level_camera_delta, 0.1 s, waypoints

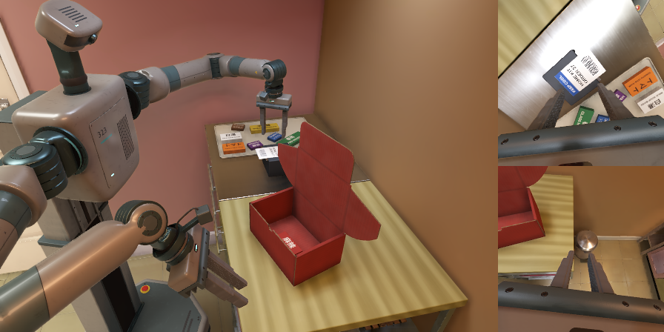R -30 594 418, 61 79 2, 4 0 -100, 30. L 88 657 1204, 2 100 4, -94 0 35, 73. Base. Camera 1745, -1 56 83, 100 2 0

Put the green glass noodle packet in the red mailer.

L530510560504515498500 B500500500
